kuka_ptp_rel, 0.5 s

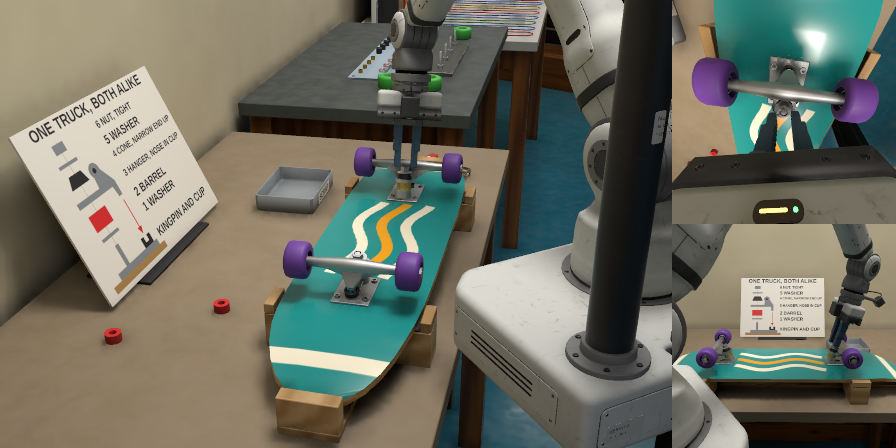R joints -2 35 102 13 54 21, 556 57 964, -19 17 -97, -46 -89 -6, 18. Torso joints 553. Base. Camera -651 718 1489, 83 -36 -43, -41 -91 -3

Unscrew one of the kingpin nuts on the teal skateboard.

PTP_REL {A1 -0.32, A2 0.51, A3 -0.96, A4 -0.09, A5 0.21, A6 51.94}
